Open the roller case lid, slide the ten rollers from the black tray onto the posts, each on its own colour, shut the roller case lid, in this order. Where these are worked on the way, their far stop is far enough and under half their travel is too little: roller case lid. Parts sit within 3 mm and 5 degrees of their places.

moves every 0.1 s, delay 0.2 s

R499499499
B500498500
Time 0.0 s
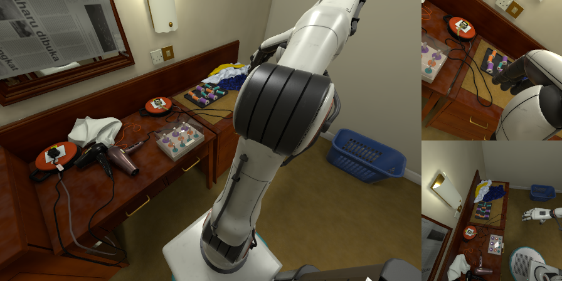C548 R550574402501600501438500578137t521485675i530648677m506649678r482650673l460647646e518530295 E462548

B501494501
R500500500 B503488501
B505482502
B506475503
B507470503
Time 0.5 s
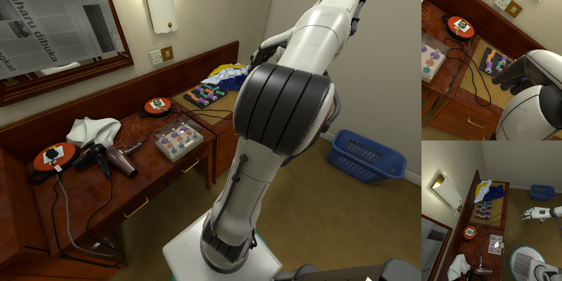C548 R550574402501600501438500578137t521485675i530648677m506649678r482650673l460647646e518530294 E462548

B509464503
B511459504
B512454505
B512450506
B513446506
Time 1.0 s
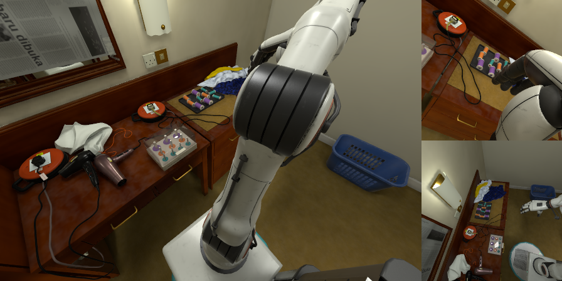C548 R550574402501600501438500578137t521485675i530648677m506649678r482650673l460647646e517530293 E462548

B514443506
B515439507
B516435507
B516434507
B517432507
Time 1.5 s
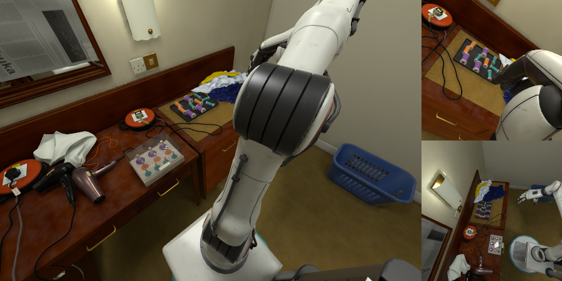C548 R550574402501600501438500578137t521485675i530648677m506649678r482650673l460647646e516530292 E462548

B517430507
B518429508
B518430508
B517430507
B517432507
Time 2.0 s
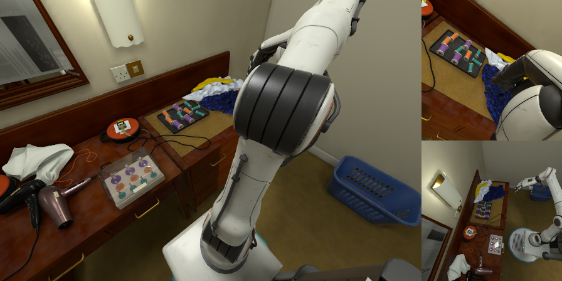C548 R550574402500600501438500578137t521484675i530648677m506649678r482650673l460647646e516530292 E462548

B517432508
B516434507
B515437506
B515439506
B514444506
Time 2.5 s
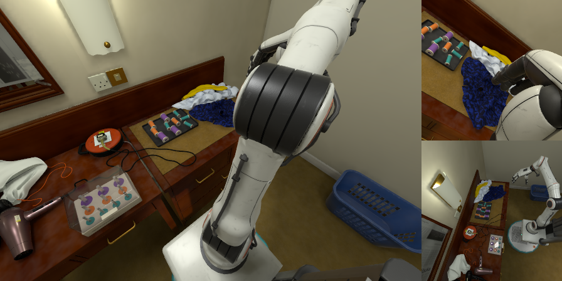C548 R550574402500600500438500578137t521484675i530648677m506649678r482650673l460647646e516530292 E462548

B514447506
B512451506
B511456505
B510460504
B508466503
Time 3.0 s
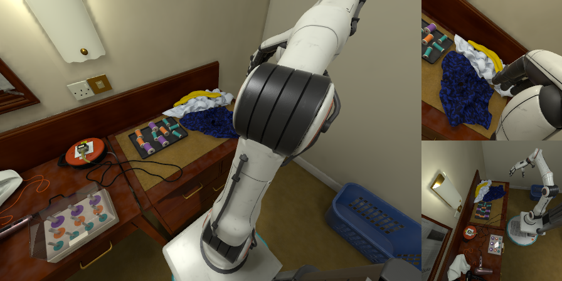C548 R550574401500600500438500578137t521484675i530648677m506649678r482650673l460647646e516530293 E462548

B507471503
B505478503
R499499499 B504484502
B503490501
B501496500
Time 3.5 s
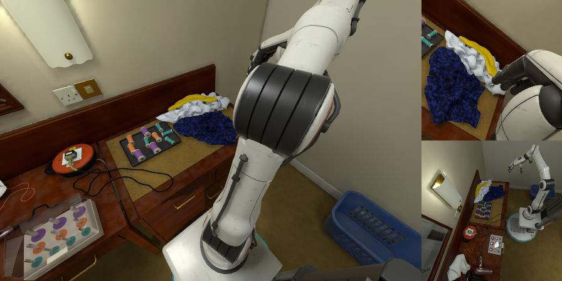C548 R550574401500600500438500578137t521484675i530648677m506649678r482650673l460647646e517530294 E462548

hold
hold
hold
hold
E506500
E528500
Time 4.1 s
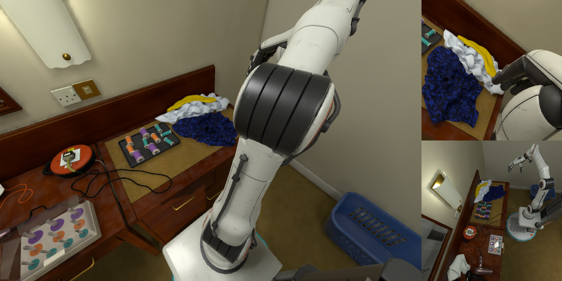C548 R550574402500600501438500578137t521484675i530648677m506649678r482650673l460647646e518530295 E462548

E560500
E593500
E618500
E630500
E626500
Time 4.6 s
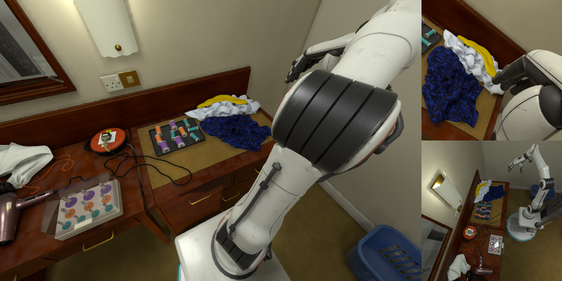C548 R593574381501600500461500592137t521484675i530648677m506649678r482650673l460647646e534530287 E477548

E607500
E574500
hold
hold
hold
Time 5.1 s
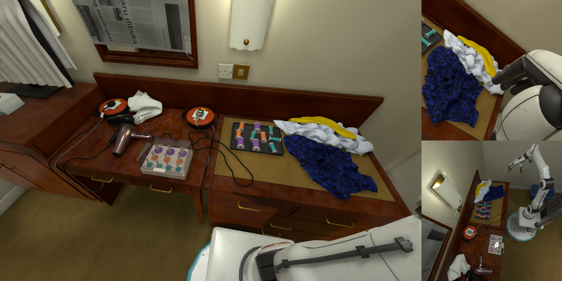C548 R659574303501600500518500598137t521484675i530648677m506649678r482650673l460647646e558530257 E511548

hold
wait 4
Ri501500500r500489502l500498501
Ri502500500m502500500r500447494l502472509
Ri503500500m503500500r502412457l508428497
Rr504426428l510413459
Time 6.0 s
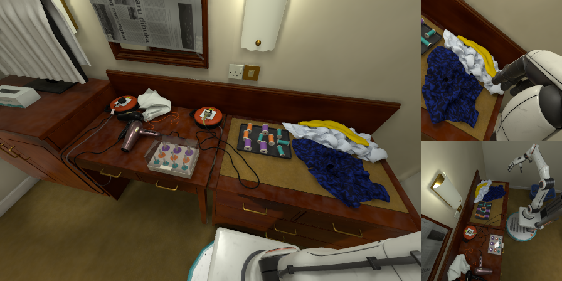C548 R662574297501600500522500598137t521485675i530648677m506649678r482642674l460645647e559530254 E513548

Rr502466437l506444434
Rr501495465l502482448
Ri501500500r501500489l500501476
Rr500501495l501500497
R496500502500501501500t500505501i500492501m500494500r500501497l501501496
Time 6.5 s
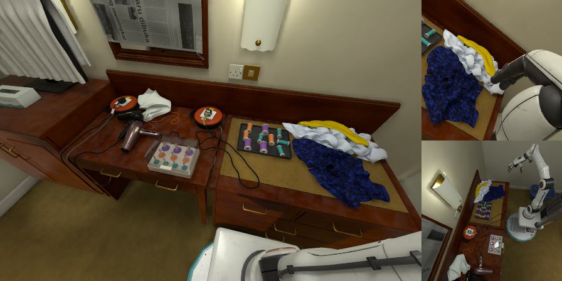C548 R662574297501600500522500598137t521484675i533648677m509649678r485557598l469554590e559530254 E513548

R492502504499502504500t500511501i500486501m500489500
R481505510497505508500t500511501i500486500m500488500
R469510518494509514500t500513500i500489500m500488500
R457514524491513519500t500512500i500488500m500488500
R450517528489516521500t500512500i500487500m500488500
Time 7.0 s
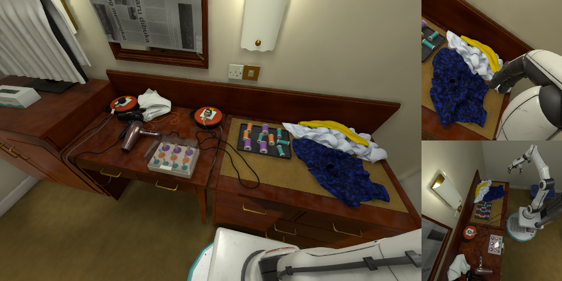C548 R655576300492600497527505596118t521496677i534633678m508637678r486557594l470556585e557530255 E513548

R446518529487517520500t500513500i500488500m501488500
R446518528485516519500t500512500i500488500m501488500
R444518528483516517500t500511500i500488500m500488500
R444518527482516514500t500510500i500488500m500488500
R444518526481515510500t500510500i500488500m500488500
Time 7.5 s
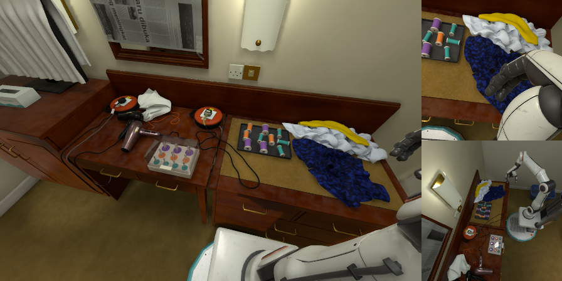C548 R625586314453587483547541578079t521515677i533613678m509618678r486557594l470556585e550529257 E513548

R443519525480514507500t500510500i500495500m500488500
R441519525479513504500t500509500i500496500m500495500
R441518523480511500500t500503500i500498500m500495500
R440517522481510496500t500504499i500495499m500497499r500500499l500500499
R440517521482509493500t500501500i500499500m500498500r500500501l501500500
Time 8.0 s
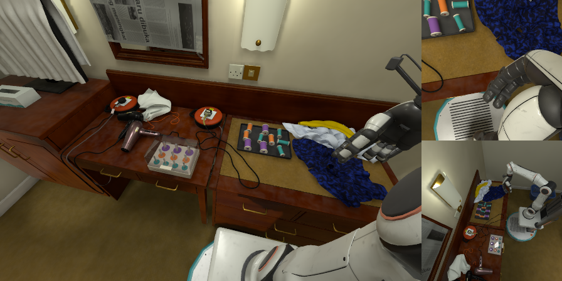C548 R593595327435570469557571541050t522530677i533601678m509602678r486557594l470556585e545528257 E513548

R441516519484507490500t500502500i500499500m500499500r500500501
R443515517486506487500t500508499i500496500m500496499r500500498l501500498
R445514515489505485500t500499500i500501500m500499500r501500500l500500499
R445514513493503484500t500500501m500501500r500500501l500500501
R446514511495502484500r500500501l500500501
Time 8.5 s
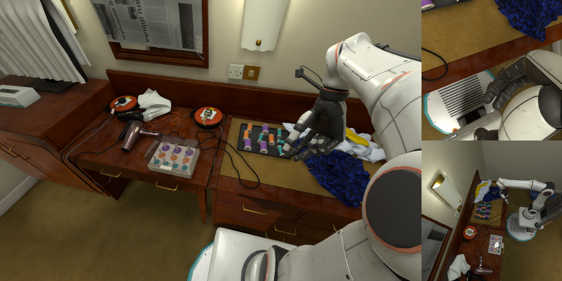C548 R561605337443571457575566509040t522536676i533596678m509597677r486557593l470556584e543528258 E513548

R446513510497502483500
R446513509500502481500
R445513507503502481500
R445513505506501481500
R444513505509500481500
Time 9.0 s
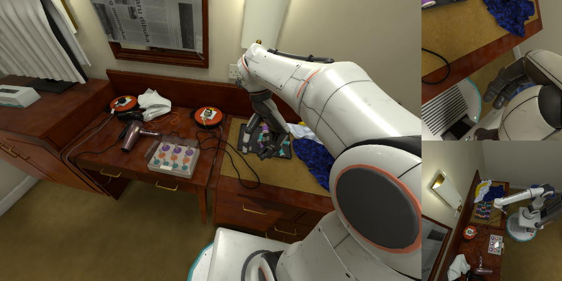C548 R533613342470584455594534503045t521534677i533599678m509599678r486557594l470556585e539529265 E513548

R441514504512500481500
R439516502516501481500
R436517500520500481500
R435517499523500483500
R434518498527500486500
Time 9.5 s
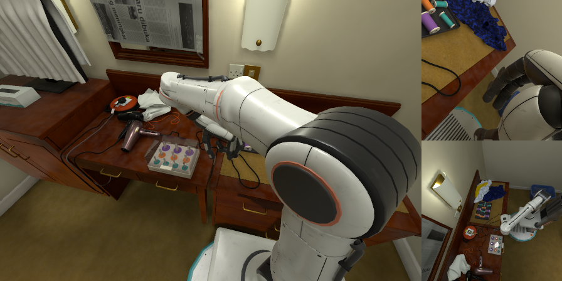C548 R502622346507597477600494504045t522534677i533599678m509599678r486557594l470556585e526532274 E513548

R435519497530500488500
R436520496532500492500
R437521496533499495500
R443520495532499498500
R451518495529499501500
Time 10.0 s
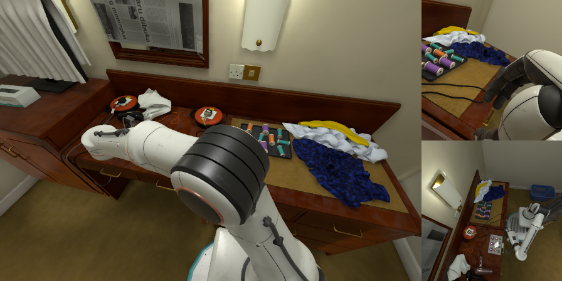C548 R467631348532589531595469493045t522534677i533599678m509599678r486557594l470556585e500543278 E513548

R466513497520499503500
R481507499512499503500
R493502501
hold
hold
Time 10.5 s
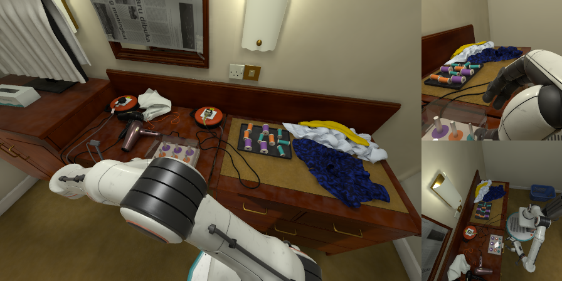C548 R447637347532569564595474481045t522534677i533599678m509599678r486557594l470556585e480557276 E513548

R502500501500499501500
R501500500
hold
R501499500
hold
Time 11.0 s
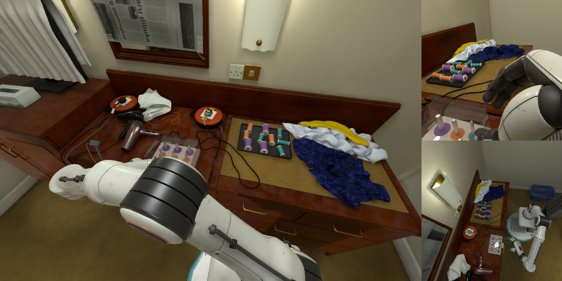C548 R446638347531570565595475482045t522534677i533599678m509599678r486557594l470556585e480556276 E513548

R502499500
R503499500
hold
hold
hold
R500509498504500499500
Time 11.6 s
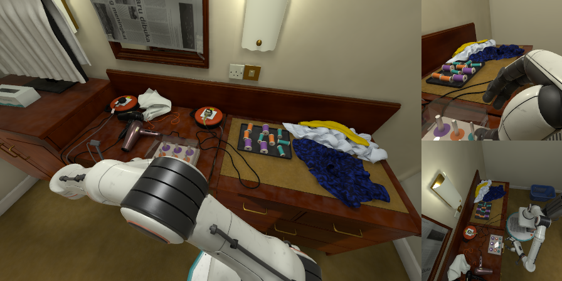C548 R447637347531570564595475482045t522534677i533599678m509599678r486557594l470556585e481556276 E513548

R500521496509500498500
R499535493515500496500
R499542492519500496500
R500547492520500496500
R500544495517499496500
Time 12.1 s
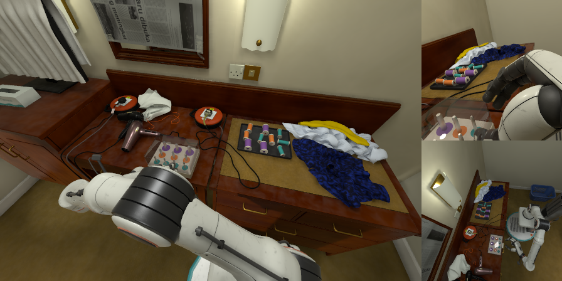C548 R446648346534557575594474477045t522534677i533599678m509599678r486557594l470556585e475562276 E513548

R501537499512499497500
R503528505507500499500
R504518511503500500500
R504508515
R504500515
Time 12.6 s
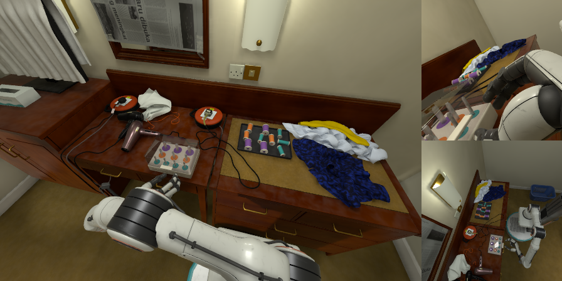C548 R447667347537534586592475470045t522534677i533599678m509599678r486557594l470556585e462584277 E513548

R504495512
R502488507
R501480504499499501500
R502470506497499501500t501500499
R503461510495500501500
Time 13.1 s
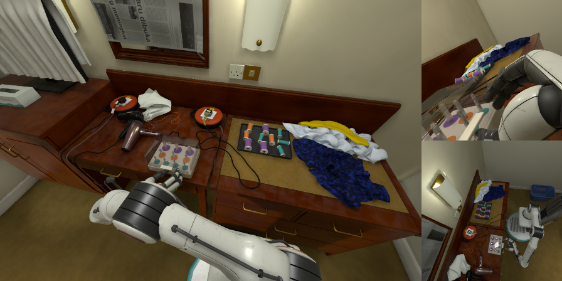C548 R448665353536534587592476471044t520534677i533599678m509599678r486557594l470556585e463585280 E513548

R504454517494501501500
R506452523494501501500t502500500
R508454529494501502500t503499500
R509457534494501502500
R509462539494501501500
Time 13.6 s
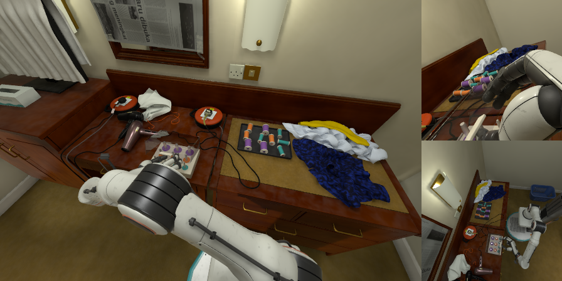C548 R450643361535545582593475475044t520534676i533599678m509599678r486557594l470556585e472568281 E513548

R510468542494500501500t502500501
R511473546494500501500
R512479549494500501500t500499501
R512486551494500501500
R512492550495500502500t499498500
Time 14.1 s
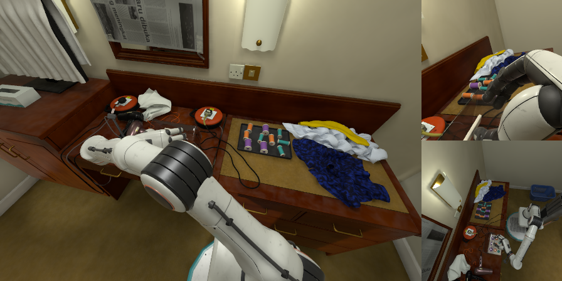C548 R455625384534557575594474477044t523534677i533599678m509599678r486557594l470556585e482561288 E513548

R511497544496499502500t498498500
R510500537496499501500t498499500
R506501524
R503502513499499501500
R501501505t500501500
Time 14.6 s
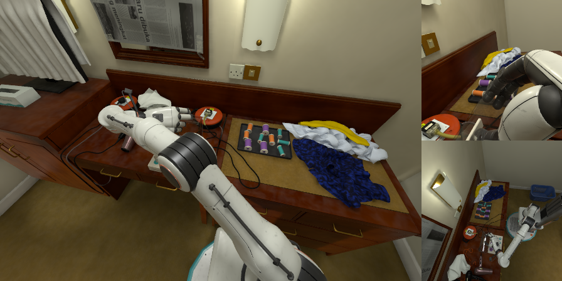C548 R460623407533565568594474479045t522533677i533599678m509599678r486557594l470556585e484568300 E513548

hold
hold
R501499498
hold
R501499498
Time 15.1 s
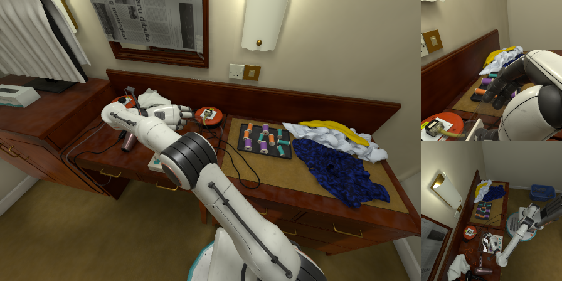C548 R461623410532566568595475480045t521534677i533599678m509599678r486557594l470556585e484570302 E513548

R499498495
R499496490
R502492483499500500500
R508488479497501500500
R523484487495501501500
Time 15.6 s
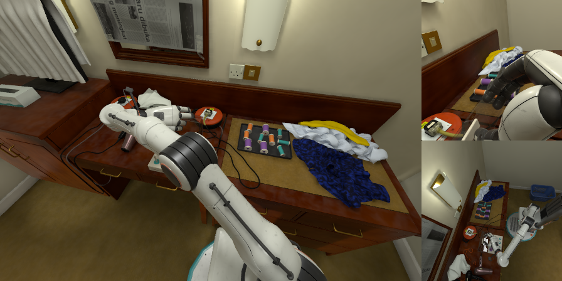C548 R460623407532566568595475480045t521534677i533599678m509599678r486557594l470556585e485569301 E513548

R540482499492502502500
R556481511489502503500
R562482517488502504500
R566485519489503505500
R567489519490503505500
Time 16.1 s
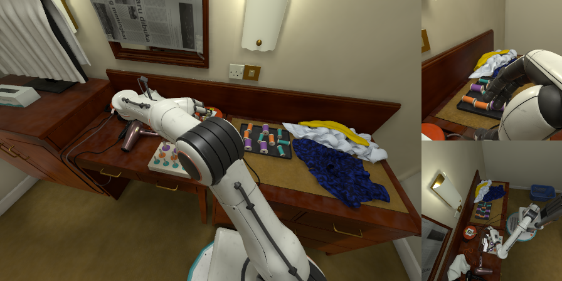C548 R479614405530576558595475482045t521534677i533599678m509599678r486557594l470556585e496555297 E513548

R568494519491503505500
R567499518492503505500
R568504519492503505500
R568508520493503505500
R566513521494503506500
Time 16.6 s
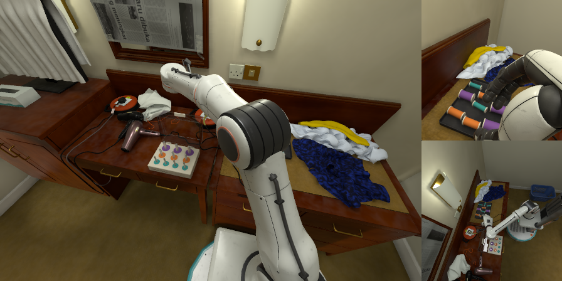C548 R515612415524588542597482482045t521534677i533599678m509599678r486557594l470556585e514547300 E513548

R565517521494502506500
R564520521495502506500
R564523521496502505500
R563526520497502505500
R560527519498501506500
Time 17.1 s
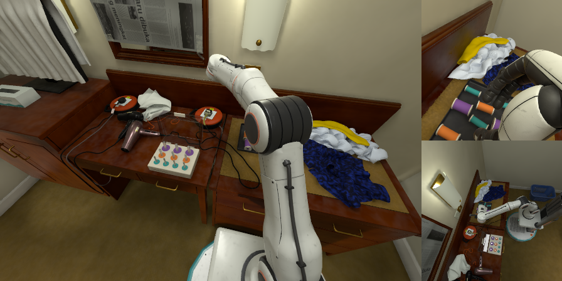C548 R550622427515594529597491479045t521534677i533599678m509599678r486557594l470556585e527550309 E513548

R556526516499501505500
R549522513500500504500
R535516509501500503500
R519508505
R508503502
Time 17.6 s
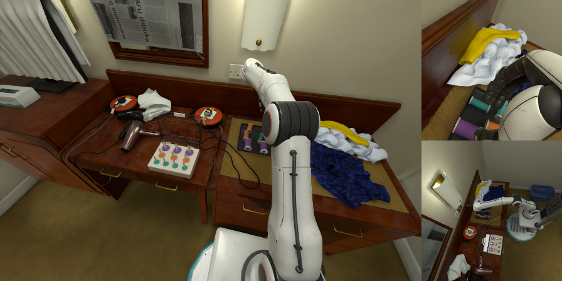C548 R579636436506597524598499478044t521534677i533599678m509599678r486557594l470556585e540559320 E513548

hold
hold
R499499499500500500500
hold
hold
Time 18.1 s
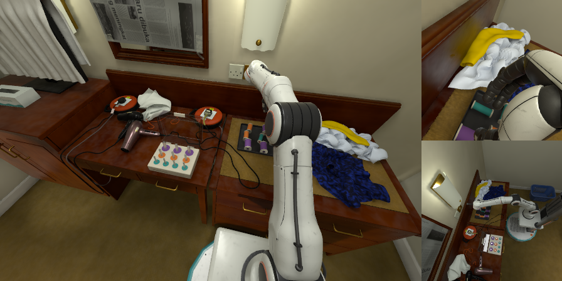C548 R582637437506597525598500478044t521534677i533599678m509599678r486557594l470556585e542561321 E513548

hold
hold
R500499498
hold
R500499498
R500499498
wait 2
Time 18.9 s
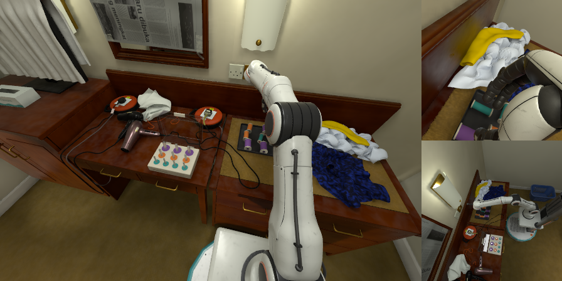C548 R582637436506597525598500478044t521534677i533599678m509599678r486557594l470556585e542561321 E513548

R501504499
R501512499
R502526498
R502537497
R502544497
R502546497
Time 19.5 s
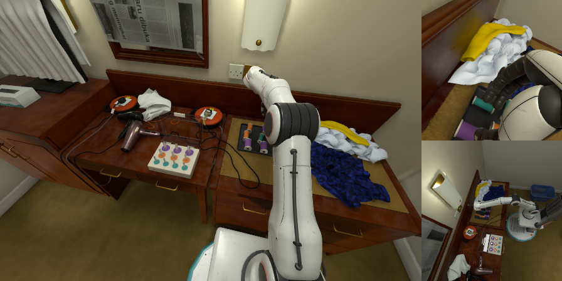C548 R582646436506597525598500478044t521534677i533599678m509599678r486557594l470556585e542562322 E513548

R501542497
R501535498
R500528498
R500523498
R500514499
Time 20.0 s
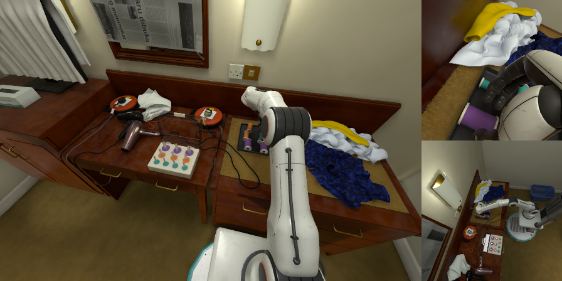C548 R583669436506597525598500478044t521534677i533599678m509599678r486557594l470556585e543568326 E513548

R501508499
hold
R500500499
hold
R500499499
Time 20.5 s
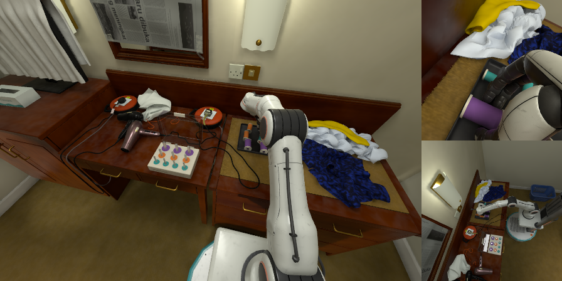C548 R583675436506597525598500478044t521534677i533599678m509599678r486557594l470556585e543571328 E513548

Rt500503500i500498500m500498500
Rt500505500i500495500m500496500
Rt500505500m500496500
Rt500505500i500495500m500496500
Rt500504500i500495500m500496500
Rt499500500i500499500m500496500
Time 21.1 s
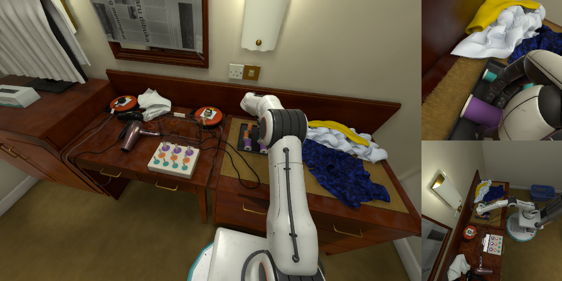C548 R583675436506597525598500478036t522538677i533595678m509596678r486557594l470556585e543571328 E513548

Rt500502499i500499500m500500499
Rt500507498i500498499m500499499r500500498l500500498
Rt501511497i499496499m500498499r500500496l501500496
Ri499495499m500496499r500500496l501501496
R500498499r500500496l501501496
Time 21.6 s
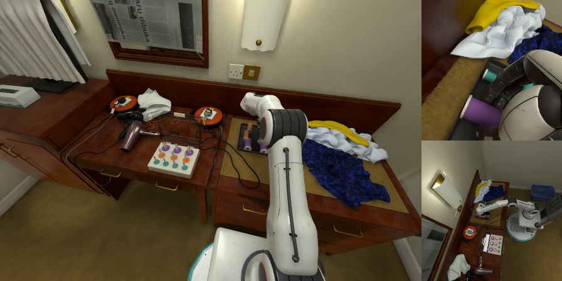C548 R583675436506597525598500478033t521540676i534594678m509594677r486557592l470556583e543571328 E513548

R500494499r500500496l501501496
R500489499r500501496
R497478496499499499500r500501496l500501497
R492469491497496498500r500501496l500501497
R481467482493490496500
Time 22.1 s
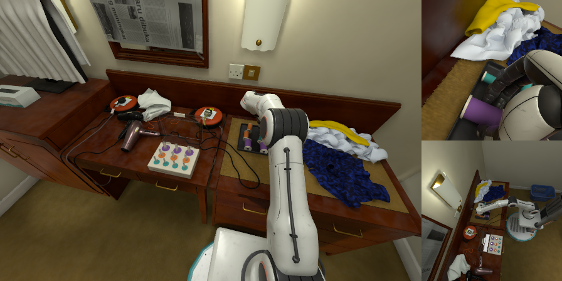C548 R583672435506597525598500478032t521541676i533594678m509594678r486557586l470557577e543570327 E513548

R470470472489484494500r499501497l500501497
R460476463486479492500
R455481458485477491500r499502498l500501498
R452484456485475490500
R451484456485473489500
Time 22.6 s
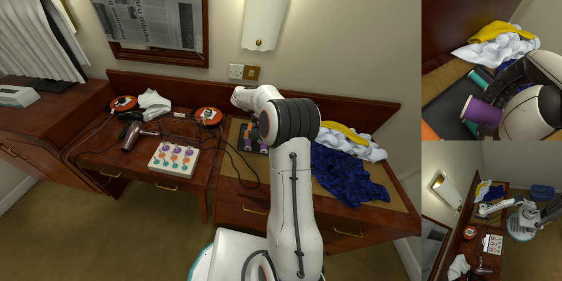C548 R568657421512599510599487507032t521541676i533594678m509594678r486558581l469559573e537555316 E513548

R449484457484471488500r500502499
R446485458485470488500
R445486461486469487500
R442486464487467486500
R440488468488467485500
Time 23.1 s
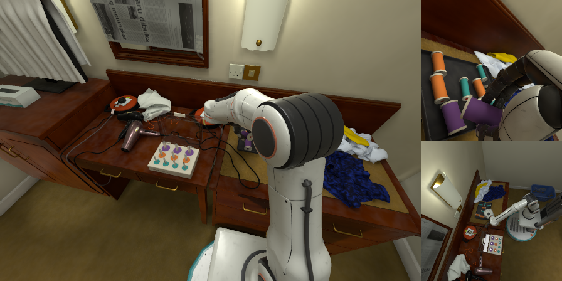C548 R541648397534594496576475560032t521541676i533594678m509594678r486561580l469559572e527541295 E513548

R438489472489466484500
R435491477490466483500
R434492483492468483500
R433494489493469483500
R434495495495471483500
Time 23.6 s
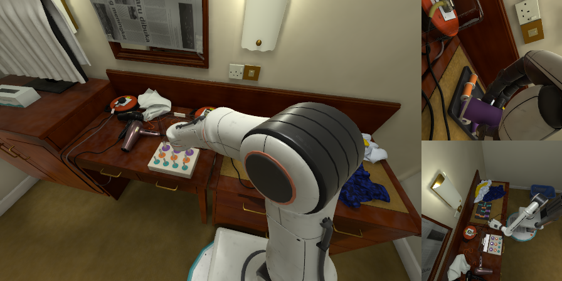C548 R508641383562578511515475596032t521541676i533594678m509594678r486561580l469559572e521535280 E513548

R433497501497473483500
R433499505498475483500
R434500508499477483500
R435500511501479484500
R435501514503481485500
